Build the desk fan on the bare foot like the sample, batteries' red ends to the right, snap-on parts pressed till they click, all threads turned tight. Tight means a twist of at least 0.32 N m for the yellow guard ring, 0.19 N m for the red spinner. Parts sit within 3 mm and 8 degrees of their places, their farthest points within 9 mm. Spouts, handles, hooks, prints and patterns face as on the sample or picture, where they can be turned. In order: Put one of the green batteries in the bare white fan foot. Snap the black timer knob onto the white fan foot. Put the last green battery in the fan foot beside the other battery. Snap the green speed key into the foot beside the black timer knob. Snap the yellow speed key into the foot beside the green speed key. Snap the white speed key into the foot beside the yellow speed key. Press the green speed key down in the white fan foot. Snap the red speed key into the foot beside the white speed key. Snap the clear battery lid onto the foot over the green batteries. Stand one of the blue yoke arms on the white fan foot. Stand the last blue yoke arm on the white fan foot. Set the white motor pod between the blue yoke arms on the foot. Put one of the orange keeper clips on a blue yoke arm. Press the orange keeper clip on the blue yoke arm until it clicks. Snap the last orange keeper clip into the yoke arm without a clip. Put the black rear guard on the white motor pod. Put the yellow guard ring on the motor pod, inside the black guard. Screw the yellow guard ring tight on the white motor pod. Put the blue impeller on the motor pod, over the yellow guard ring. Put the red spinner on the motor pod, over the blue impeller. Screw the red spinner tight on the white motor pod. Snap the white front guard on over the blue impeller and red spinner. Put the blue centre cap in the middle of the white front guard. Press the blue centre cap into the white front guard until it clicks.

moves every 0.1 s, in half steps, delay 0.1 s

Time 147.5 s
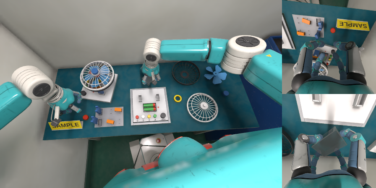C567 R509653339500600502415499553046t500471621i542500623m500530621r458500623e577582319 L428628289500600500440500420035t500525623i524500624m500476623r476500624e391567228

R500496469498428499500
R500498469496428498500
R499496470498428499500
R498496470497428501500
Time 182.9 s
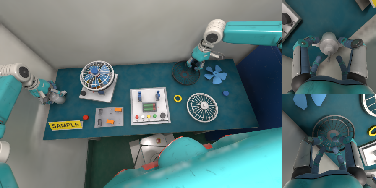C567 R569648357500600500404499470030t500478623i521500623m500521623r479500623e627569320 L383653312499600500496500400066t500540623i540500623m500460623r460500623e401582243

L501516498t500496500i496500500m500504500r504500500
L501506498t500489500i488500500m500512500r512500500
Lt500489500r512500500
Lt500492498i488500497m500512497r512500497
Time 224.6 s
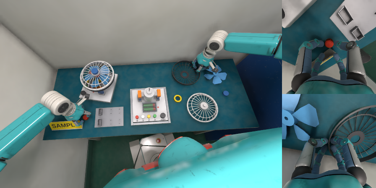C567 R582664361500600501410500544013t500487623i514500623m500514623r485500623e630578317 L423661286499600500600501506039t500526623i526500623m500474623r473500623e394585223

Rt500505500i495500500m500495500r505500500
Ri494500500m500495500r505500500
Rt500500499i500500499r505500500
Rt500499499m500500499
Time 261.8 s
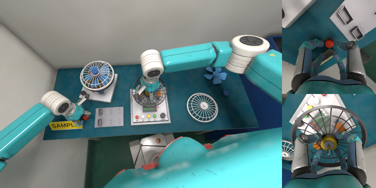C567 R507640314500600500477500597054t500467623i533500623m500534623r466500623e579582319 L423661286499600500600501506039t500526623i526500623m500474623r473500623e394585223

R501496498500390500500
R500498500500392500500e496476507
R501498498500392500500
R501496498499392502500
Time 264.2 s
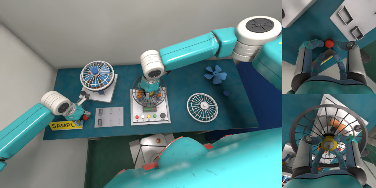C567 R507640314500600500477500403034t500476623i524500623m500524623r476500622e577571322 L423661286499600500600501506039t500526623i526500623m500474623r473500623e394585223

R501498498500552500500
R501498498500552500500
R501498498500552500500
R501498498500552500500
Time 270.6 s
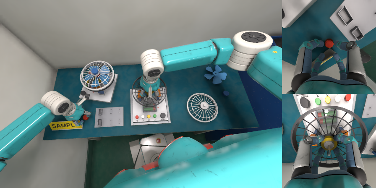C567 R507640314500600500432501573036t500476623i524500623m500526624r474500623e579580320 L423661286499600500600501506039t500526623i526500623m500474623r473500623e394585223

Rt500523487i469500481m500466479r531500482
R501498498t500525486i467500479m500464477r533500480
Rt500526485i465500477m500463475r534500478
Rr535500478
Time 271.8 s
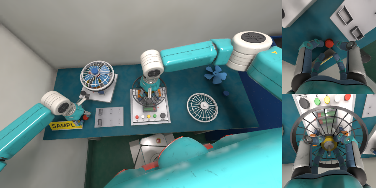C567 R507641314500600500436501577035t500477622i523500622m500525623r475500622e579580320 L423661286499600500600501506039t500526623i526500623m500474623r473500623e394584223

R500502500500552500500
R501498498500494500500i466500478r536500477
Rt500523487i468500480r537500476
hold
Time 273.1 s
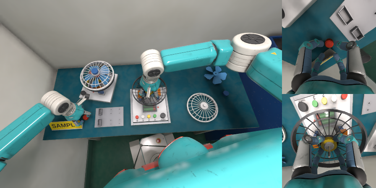C567 R507640314500600499440501580040t500476622i524500622m500529624r471500623e579581320 L423661286499600500600501506039t500526623i526500623m500474623r473500623e394584223

Rt500492501m500504500r495500500
R501496498r498500500
R501488498i504500500
R501476498t500498500i502500500
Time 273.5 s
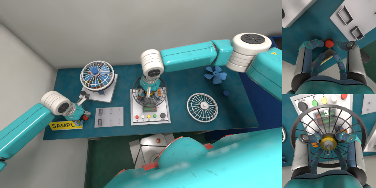C567 R507640314500600499440501580052t500469623i531500623m500534624r466500623e579581320 L423661286499600500600501506039t500526623i526500623m500474623r473500623e394585223

R501458498
R500444500
R500450500
R499464497
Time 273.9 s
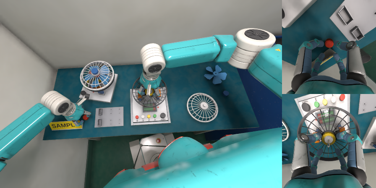C567 R507633314500600499440501580054t500466623i533500623m500534624r466500623e579577321 L423661286499600500600501506039t500526623i526500623m500474623r473500623e394585223

R502480496
hold
hold
hold
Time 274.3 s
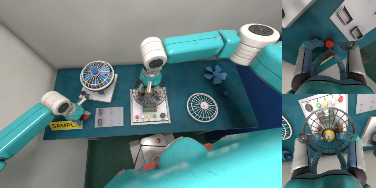C567 R507628314500600499440501580054t500466623i533500623m500534624r466500623e579575322 L423661286499600500600501506039t500526623i526500623m500474623r473500623e394585223

Rt500499501i503500501m500501500r498500501
Rt500490503i513500502m500510502r483500502
Rt500480504i534500501m500524503r462500499
Rt500470501i552500490m500533500r453500491
Rt500472497i547500484m500529497r460500487
Rt500481496r472500486
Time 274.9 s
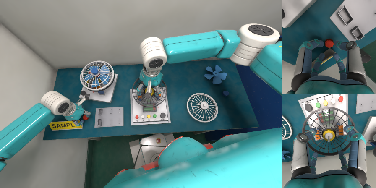C567 R507628314500600499440501580096t500446627i565500625m500555627r433500624e579575322 L423661286499600500600501506039t500526623i526500623m500474623r473500623e394585223

Rr484500490
Rt500497499i506500496
Rr497500497
R500494500t500509500i502500498m500493500
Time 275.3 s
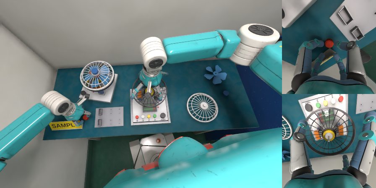C567 R507628314500600499440501580126t500427623i594500610m500572623r405500609e579575322 L423661286499600500600501506039t500526623i526500623m500474623r473500623e394585223

R504486502t500513500m500488500
R517484506t500512500m500489500
R538490513500502500500t500508499m500490499
R561500522500504500500t500506500m500490500
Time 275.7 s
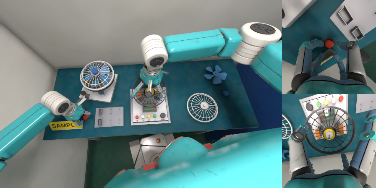C567 R509626314500600499440501580109t500439623i596500609m500562624r407500611e580574322 L423661286499600500600501506039t500526623i526500623m500474623r473500623e394584223

R580506532500510500500t500505500m500489500e581498512
R594512536500514500500t500505500m500488500
R599516539500520500500t500506500m500489500
R599518539501524498500t500507500m500489500
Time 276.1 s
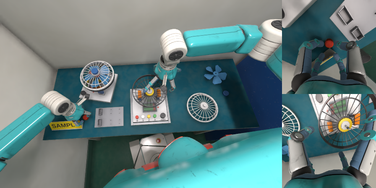C567 R522627320500600499444501583092t500446623i596500608m500551623r407500612e597574324 L423661286499600500600501506039t500526623i526500623m500474623r473500623e394585223

R599518539501528498500t500508500m500488500
R597518538500530500500t500508500m500488500
R597518538500532500500t500507500m500488500
R599518539501532498500t500511500m500494500
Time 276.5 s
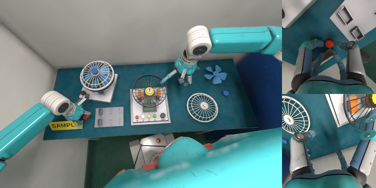C567 R546632329500600500463500593067t500456623i596500608m500536624r407500612e617575322 L423661286499600500600501506039t500526623i526500623m500474623r473500623e394585223

R599516539503534499500t500512500m500495500
R599516539502534501500t500512500e574484468
R597518538500532500500t500507498i500500501m500487496r497500498e568482467
R596518540500530500500t500502500m500499500r497500497
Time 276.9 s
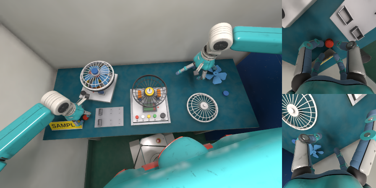C567 R564636337500600500484500599048t500467623i596500608m500529624r407500612e635573315 L423661286499600500600501506039t500526623i526500623m500474623r473500623e394584223

R596518540500528500500t500502500m500501500r497500497
R597520538501526498500
R599524539501522498500
R589532536502518501500
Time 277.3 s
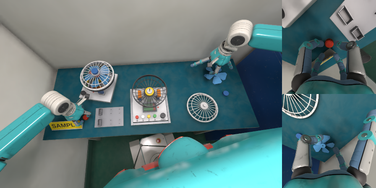C567 R588641347500600500509500600040t500473623i596500609m500526623r404500609e647570308 L423661286499600500600501506039t500526623i526500623m500474623r473500623e394584223

R575544529502514501500
R553554520
R530560511500502500500
R512554504
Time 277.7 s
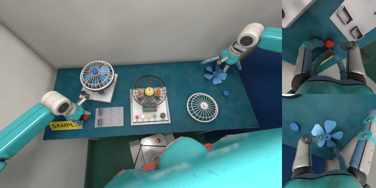C567 R604650353500600501519499598040t500473623i596500609m500526623r404500608e652572304 L423661286499600500600501506039t500526623i526500623m500474623r473500623e394584223

R503538499
R500518500
R501506498501500498500
hold
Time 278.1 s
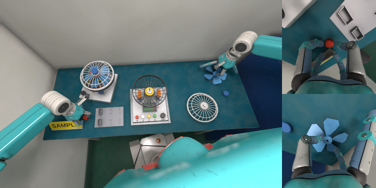C567 R606659354500600500519500598040t500473623i596500609m500526623r404500608e650577304 L423661286499600500600501506039t500526623i526500623m500474623r473500623e394584223

hold
hold
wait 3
R500504500
R500512500
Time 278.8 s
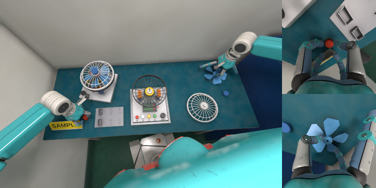C567 R606660354501600501519499598040t500473623i596500609m500526623r404500608e650577304 L423661286499600500600501506039t500526623i526500623m500474623r473500623e394584223

R500522500
R498530499e489512504
R498526499
R500514500t500503500m500496500
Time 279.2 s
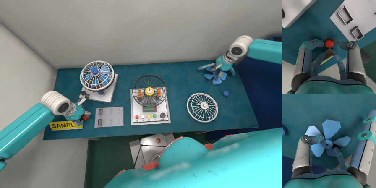C567 R606665354501600501519499598040t500473623i596500609m500526623r404500608e648580304 L423661286499600500600501506039t500526623i526500623m500474623r473500623e394584223

R501508498t500511500m500489500
Rt500509500m500491500
Rt500508497i499500501m500487495r502500502
Rt500517490i497500503m500473484r504500503
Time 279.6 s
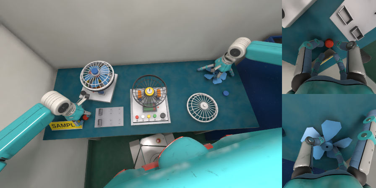C567 R606667354501600501519499598026t500481623i596500609m500520624r404500608e647581304 L423661286499600500600501506039t500526623i526500623m500474623r473500623e394584223

Rt500526482i495500504m500464471r505500504
Rt500520488i494500505m500471481r505500504
Rt500514493i495500504m500479488r505500504
Rt500512494i495500504m500481490r505500504
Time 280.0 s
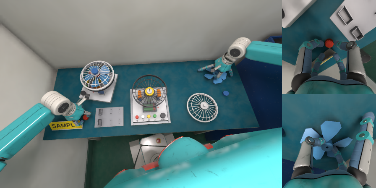C567 R606667354501600501519499598020t500483621i592500613m500517622r408500612e647581304 L423661286499600500600501506039t500526623i526500623m500474623r473500623e394584223

Ri495500504r506500504
Rr506500504
R501494498i497500502r506500503
R501484498r506500503
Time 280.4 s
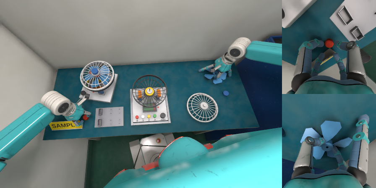C567 R606667354501600501519499598021t500483622i586500617m500517622r416500617e647581304 L423661286499600500600501506039t500526623i526500623m500474623r473500623e394584223

R500468500r506500503
R496448498r505500503
R488432494
R458430481500498500500
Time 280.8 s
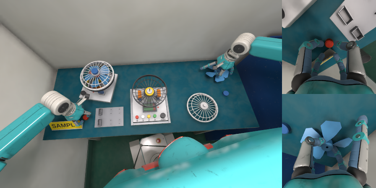C567 R605659354501600501519499598021t500483622i584500618m500517622r422500621e649577304 L423661286499600500600501506039t500526623i526500623m500474623r473500623e394584223

R426436469500496500500
R402444459499492502500
R392450456499490502500
R390454455498488499500e450502537
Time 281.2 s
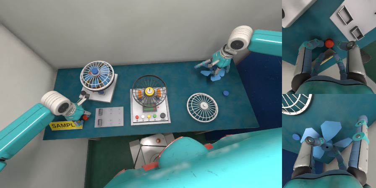C567 R592648349500600501516499599021t500483622i584500618m500517622r424500622e647574307 L423661286499600500600501506039t500526623i526500623m500474623r473500623e394584223

R389454453498486499500e439502541
R389456453500484500500e431508539
R389456453500484500500e425508538
R389456453499484502500t500515492i499500500m500479488r501500500e417504536
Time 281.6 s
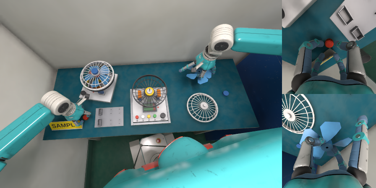C567 R565638338500600501504499600021t500483622i584500618m500517622r423500622e635575315 L423661286499600500600501506039t500526623i526500623m500474623r473500623e394584223

R389456453499484502500t500518490m500475484
R391456454500484500500t500520488i498500501m500471480
R390456455500486500500i496500502
R389456455500486500500i495500503
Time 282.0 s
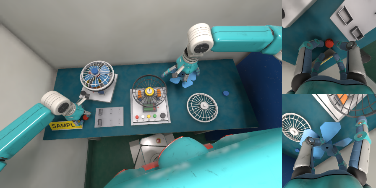C567 R541628328500600500492500600020t500484621i583500619m500517622r423500621e616575322 L423661286499600500600501506039t500526623i526500623m500474623r473500623e394584223

R389456453499488502500i496500502
R391460454499492502500
R395468455502494501500
R413490463i498500501
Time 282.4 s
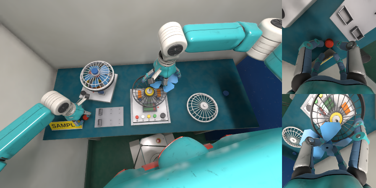C567 R517620319500600500485500599020t500484621i578500621m500517622r423500621e592573324 L423661286499600500600501506039t500526623i526500623m500474623r473500623e394584223

R438510473
R467524485499500502500
R491526495e493508496
R501516498
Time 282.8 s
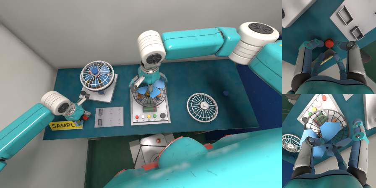C567 R505623314500600500484500599020t500484621i576500622m500517622r423500621e577574322 L423661286499600500600501506039t500526623i526500623m500474623r473500623e394584223

hold
hold
hold
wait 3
R502500496505502498500
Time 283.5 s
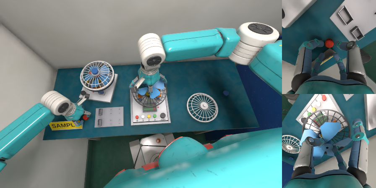C567 R505625314499600500484500599020t500484621i576500622m500517622r423500621e577574322 L423661286499600500600501506039t500526623i526500623m500474623r473500623e394585223

R502502496512502499500
R501502494515502501500
R501502494517504502500
R503502495516504499500
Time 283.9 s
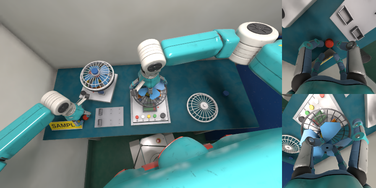C567 R505626314499600509486491599020t500484621i576500622m500517622r423500621e577574322 L423661286499600500600501506039t500526623i526500623m500474623r473500623e394585223

R503502495513504500500
hold
hold
hold
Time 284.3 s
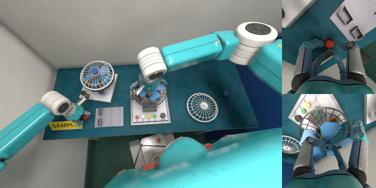C567 R506626313499599516488484598020t500484621i576500622m500517622r423500621e576573321 L423661286499600500600501506039t500526623i526500623m500474623r473500623e394585223

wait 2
R498498499501500498500
R498500499
R499504497
R499506497
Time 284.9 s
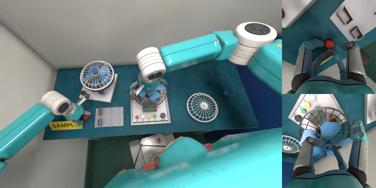C567 R505627313500599517488484598020t500484621i576500622m500517622r423500621e576573321 L423661286499600500600501506039t500526623i526500623m500474623r473500623e394585223

R501508498
R501508498
R501508498
R501508498
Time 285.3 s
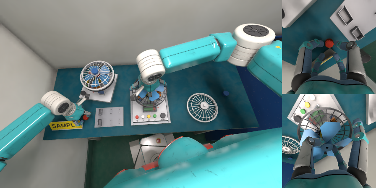C567 R505629313500599517488484598020t500484621i576500622m500517622r423500621e576575321 L423661286499600500600501506039t500526623i526500623m500474623r473500623e394585223

R501510498
R501510498
R501508498
R501508498
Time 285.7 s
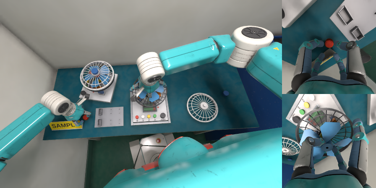C567 R505631313500599517488484598020t500484621i576500622m500517622r423500621e576576320 L423661286499600500600501506039t500526623i526500623m500474623r473500623e394585223

R501508498
R501508498
R500508500
R500508500
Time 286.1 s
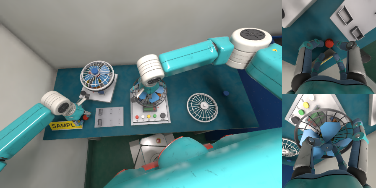C567 R506633313500599517488484598020t500484621i576500622m500517622r423500621e576577320 L423661286499600500600501506039t500526623i526500623m500474623r473500623e394585223

R501506498
hold
R501500498
hold
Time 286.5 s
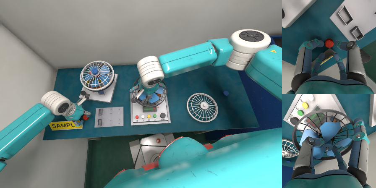C567 R505635313500599517488484598020t500484621i578500621m500517622r423500621e576578320 L423661286499600500600501506039t500526623i526500623m500474623r473500623e394585223

hold
Rt500510495i499500500m500483492 L501504498
Rt500499500i499500500m500499500r500500501 L501514498
Rt500499500i499500500m500501500r499500500 L501526498
Rt500498500m500502500r501500500 L501532498501500498500
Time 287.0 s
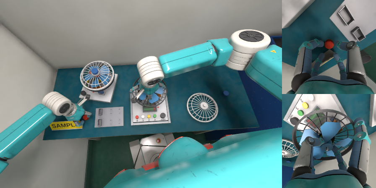C567 R505635313500599517488484598023t500482622i579500620m500518623r423500621e576578320 L423663286499600500600501506039t500526623i526500623m500474623r473500623e395585223

Rt500497500i499500501m500503500r501500500 L503530499
Rt500494500i504500498m500506500r497500498 L501520498t500496500i497500500m500504500r504500500
Rt500492501i506500497m500506500r494500497 L500508500t500489500i489500500m500511500r511500500
Rt500493501i513500491r485500491 Lt500492497i489500496m500512496r512500496
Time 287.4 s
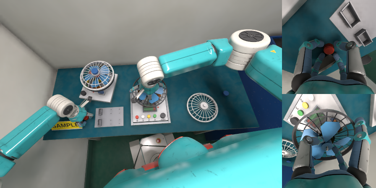C567 R505635313500599517488484598032t500477622i581500619m500523623r422500620e576578320 L423669286500600500600500506035t500524623i525500623m500476623r475500623e396589224

R499496497t500494501r486500491 Lt500498500i498500500m500503500r502500500
Rt500497501i510500493r489500492 Lt500501501i499500501r503500501
Rt500501501m500501501r494500495 Lt500488495i485500493m500516492r515500493
Rt500502500i504500497 Lt500476486i468500479m500532478r532500478
